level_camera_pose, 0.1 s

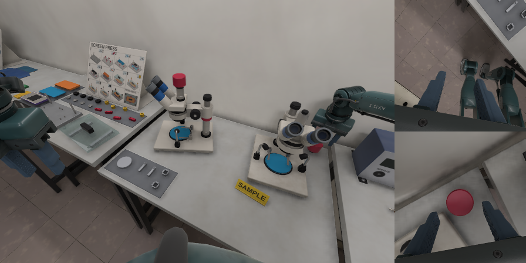R 498 460 491, 14 98 16, 74 0 -68, 65. L -295 261 194, 1 100 0, 100 -1 10, 44. Base. Camera 1302, 0 65 76, 100 0 0
R624615373514598516574500432065 L426565299501600500600499510044 B500500500

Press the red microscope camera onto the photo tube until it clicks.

L426565298
